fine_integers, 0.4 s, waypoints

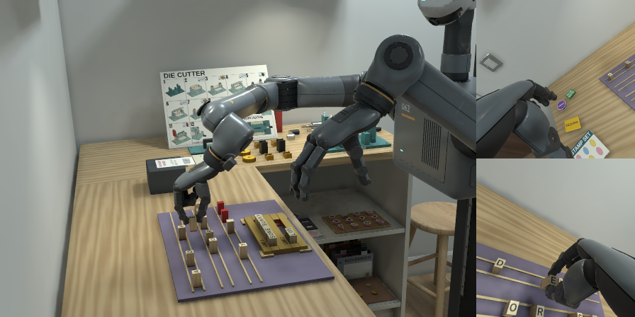R 670 -74 904, 1 1 -100, 94 -35 1, 4, tips 16 32 123, 25 60 125, 6 44 68, -13 41 60. L 504 337 1110, 0 0 -100, -100 0 0, 96, tips 17 13 122, 29 -106 123, 6 -107 125, -18 -107 121. Camera 875 1169 1449, -24 -92 -31, -96 26 -4
67017,-7361,90426,-25789,-17933,-214,356,1602,3156,12343,2462,5951,12502,560,4374,6792,-1330,4075,5974,50429,33718,111021,22199,-22206,0,9600,1691,1270,12194,2906,-10600,12348,560,-10691,12459,-1799,-10702,12099

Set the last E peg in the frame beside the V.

57927,-6012,90871,-25711,-18044,-211,0,1741,3720,12221,2369,5367,12317,560,4374,6670,-1326,4148,5929,50417,33673,111064,22215,-22202,-5,9600,1691,1270,12194,2906,-10600,12348,560,-10691,12459,-1799,-10702,12099
